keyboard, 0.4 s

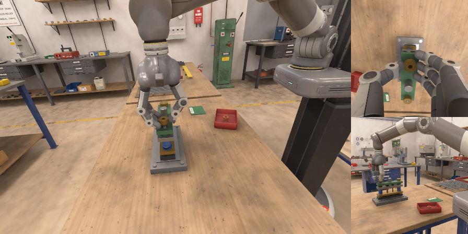R -50 229 420, 0 100 0, -100 0 -7, 27, tips 0 -24 175, 30 20 177, 0 26 178, -30 20 176. Camera 1261, -3 48 88, 100 7 0

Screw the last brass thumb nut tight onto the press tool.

> f5 x15
